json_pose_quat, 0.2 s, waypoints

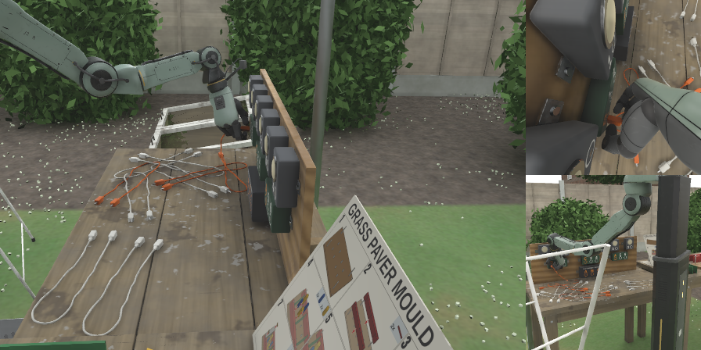R 834 -135 132, 69 9 -72, -53 -62 -58, 14, tips 22 32 129, 23 80 131, 8 52 86, -13 48 76. Base. Camera -85 -1376 613, 58 72 -38, 79 -62 3
{"arm": {"position": [0.834, -0.135, 0.132], "rotation": [0.201, -0.842, 0.389, -0.315], "gripper": 0.014, "thumb": [0.022, 0.032, 0.129], "index": [0.023, 0.080, 0.131], "middle": [0.008, 0.052, 0.086], "ring": [-0.013, 0.048, 0.076]}, "base": [0.000, 0.000, 0.000]}

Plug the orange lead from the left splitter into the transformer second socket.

{"arm": {"position": [0.831, -0.134, 0.133], "middle": [0.008, 0.053, 0.090], "ring": [-0.014, 0.048, 0.079]}}
